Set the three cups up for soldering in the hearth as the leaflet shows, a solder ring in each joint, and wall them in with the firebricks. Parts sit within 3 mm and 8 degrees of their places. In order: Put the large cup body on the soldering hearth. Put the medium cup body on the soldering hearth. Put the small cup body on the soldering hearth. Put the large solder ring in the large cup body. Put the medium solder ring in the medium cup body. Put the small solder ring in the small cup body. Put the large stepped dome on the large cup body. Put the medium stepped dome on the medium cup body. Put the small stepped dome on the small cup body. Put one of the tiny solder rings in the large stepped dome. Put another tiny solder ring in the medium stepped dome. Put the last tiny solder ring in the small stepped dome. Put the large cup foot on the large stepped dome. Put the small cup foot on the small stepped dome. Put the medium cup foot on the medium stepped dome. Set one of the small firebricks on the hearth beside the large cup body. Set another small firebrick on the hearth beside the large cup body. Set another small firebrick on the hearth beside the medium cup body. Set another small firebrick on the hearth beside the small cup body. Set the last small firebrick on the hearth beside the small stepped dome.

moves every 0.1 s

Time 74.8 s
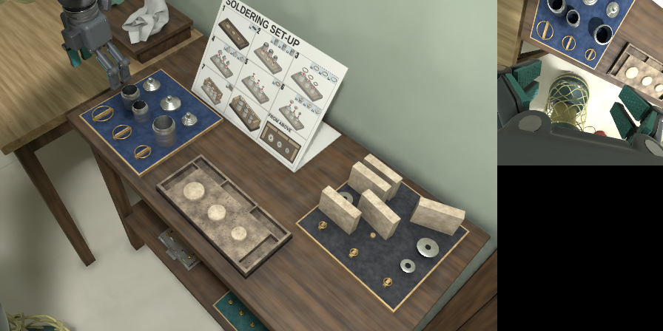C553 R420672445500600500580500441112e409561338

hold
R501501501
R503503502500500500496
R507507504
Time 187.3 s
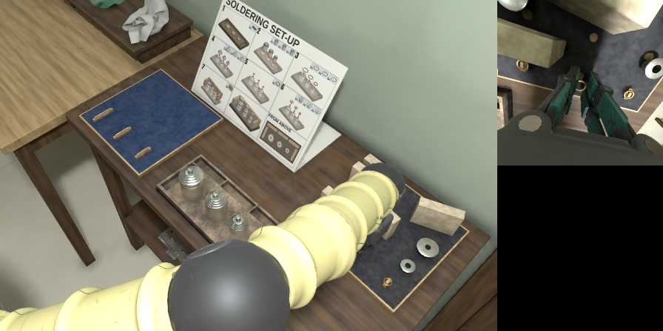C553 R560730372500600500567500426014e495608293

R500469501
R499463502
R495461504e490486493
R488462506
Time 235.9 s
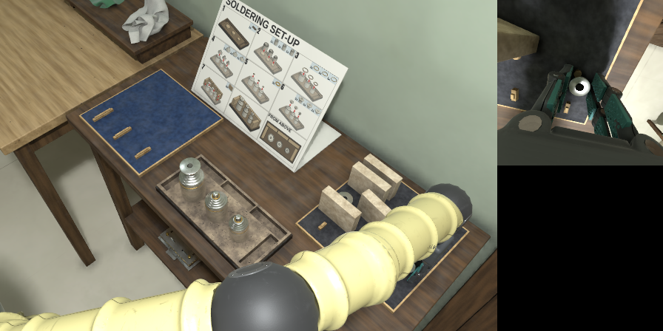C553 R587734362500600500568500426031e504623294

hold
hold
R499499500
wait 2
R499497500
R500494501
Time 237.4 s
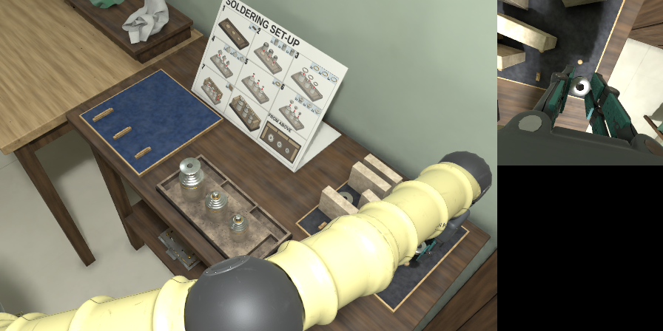C553 R586709363500600501568500426028e498613291

R480463506
R470470509
R463481510e484478491
R459490509
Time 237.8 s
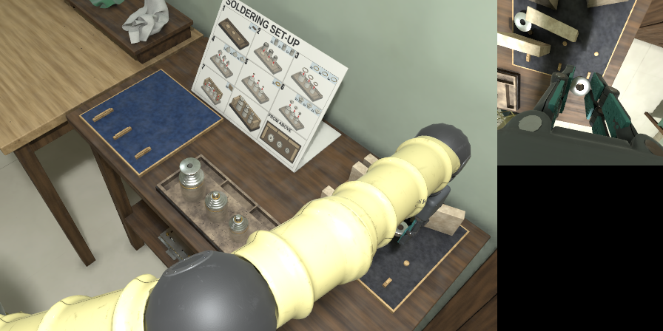C553 R575699366500600500568500426028e492603287

R457496508
R455498508e484482491
R455499509
R455500510
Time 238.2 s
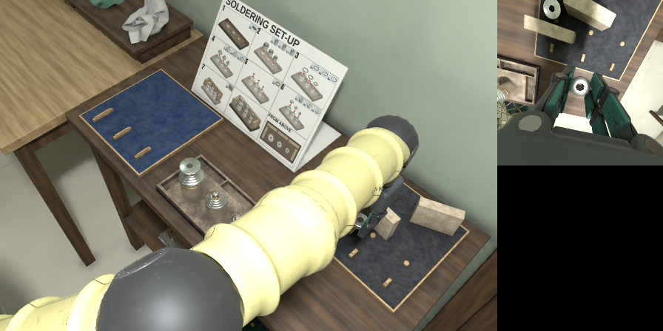C553 R553698370500600500568500426028e484595283

R456502510e486485498
R456502509
R457501509e486486499
R457500510
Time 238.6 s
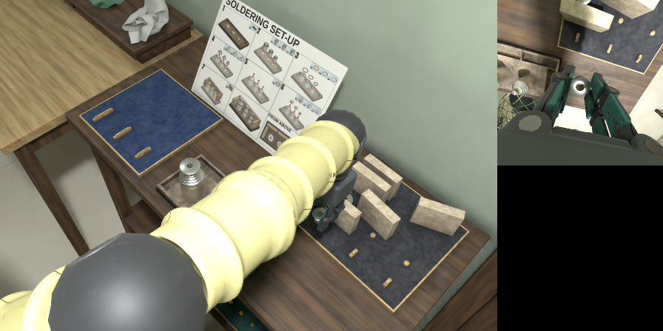C553 R534699374500600500567500426028e477588283

R457499510e486487502
R457498509
R458497509e485487503
R458497511
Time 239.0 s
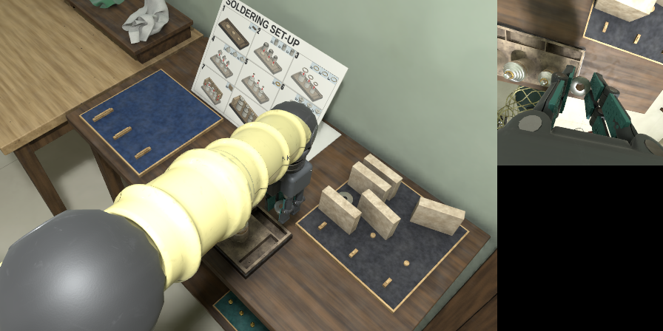C553 R517699377500600500568500426028e470581284

R457499511e485488506
R456502511
R462509509
R471516507e497496513
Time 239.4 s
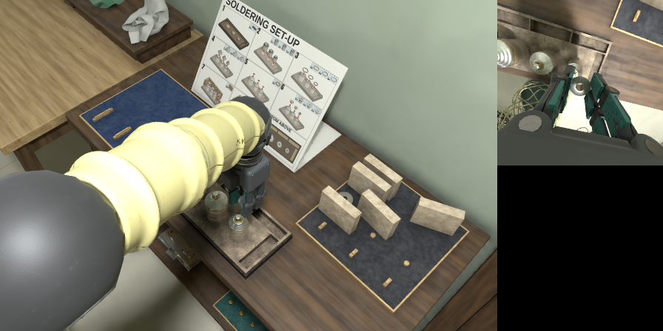C553 R497701382500600500568500426028e463575289

R484521504
R494522500
R499516499
R500509500
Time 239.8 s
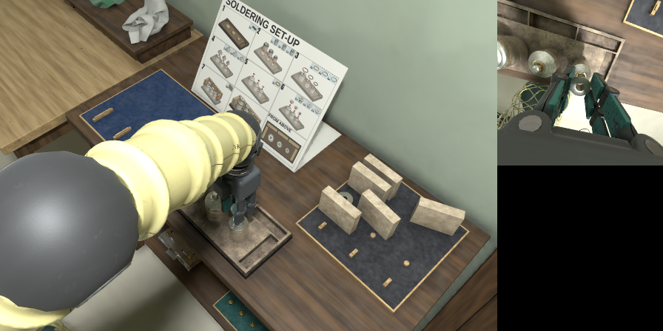C553 R495709383500600500568500426028e464576294

R500504500e503503501
R500502500
R500502500
R500501500
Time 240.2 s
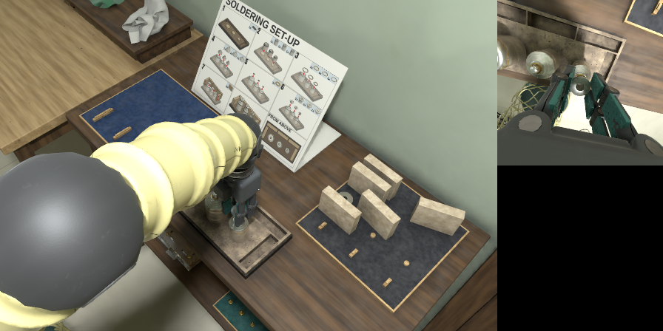C553 R495711383500600500568500426028e465577294

R500500500
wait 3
R499500500
R499501500
R499502501
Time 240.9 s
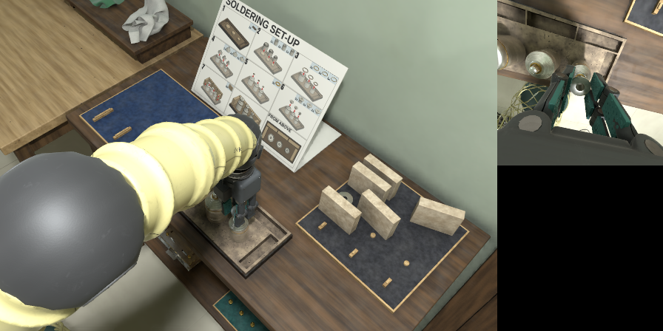C553 R495711383500600500568500426028e465577294

R499502501
R500502500
R500502500
R500503501
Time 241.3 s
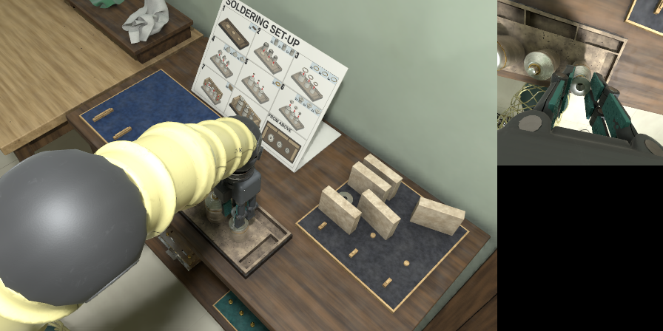C553 R495713383500600500568500426028e466577295

R500503501
R499502500
hold
hold
hold
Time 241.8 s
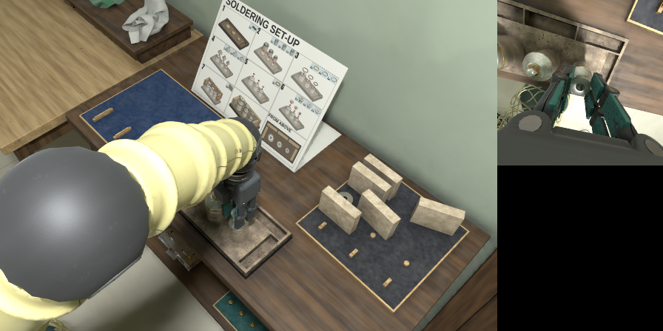C553 R495713383500600500568500426028e466577296

R500500501500500500514
hold
hold
hold
hold
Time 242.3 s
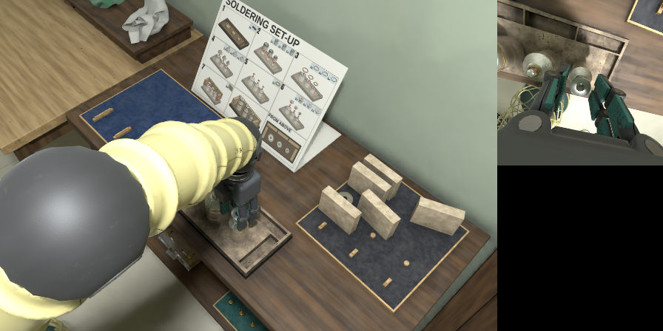C553 R495714383500600500568500426042e466578296

hold
R499496499
R499492499
R500486500e497498492
R504481501
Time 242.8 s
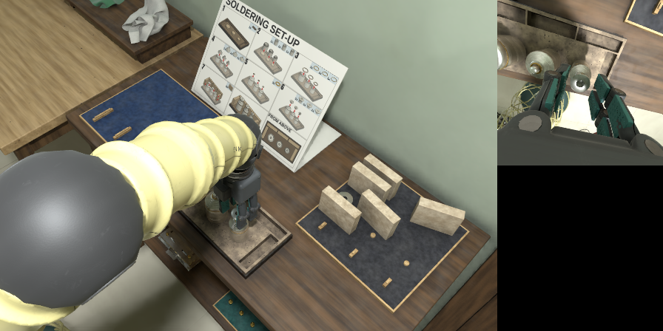C553 R495710383500600500568500426042e465577294

R514480502
R524483504500500500510
R534491504e513510498
R540498504500501500520
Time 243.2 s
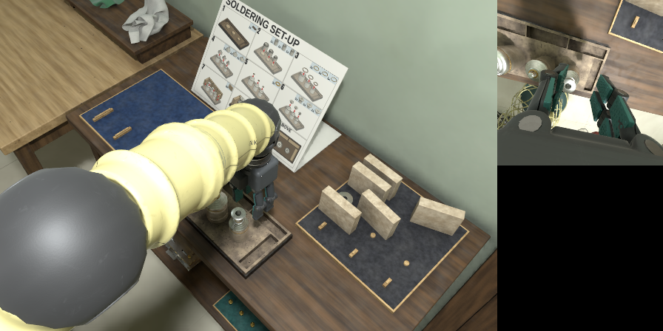C553 R505703384500600500568501426052e467579291

R542501504500502499500e518515506
R542500505500502499511
R541500505500502499500
R541500505500503499511
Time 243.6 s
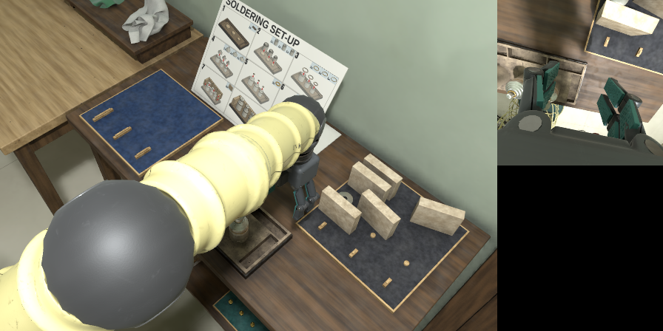C553 R524703386500600500565500424073e475585294

R540500505500503500500
R541499504500503500511e516516509
R542500504500503499500
R542501505500503499511
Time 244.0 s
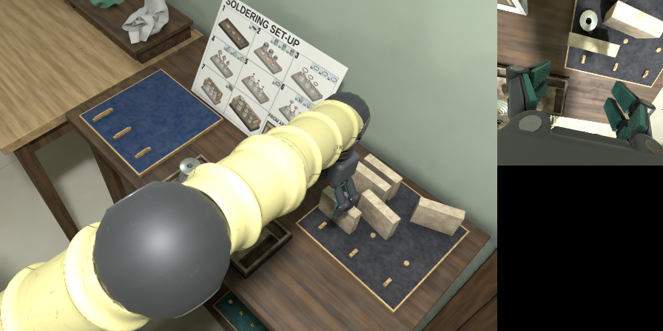C553 R542703388499600500562501421093e482592299

R541501506500502499500
R542500505500502499510e516520513
R542502505
R541506506
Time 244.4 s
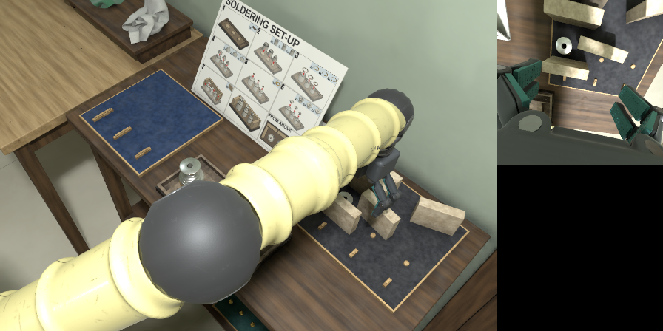C553 R561704390499600500559500420112e489601305

R536514507
R529520506
R517524503
R506524501
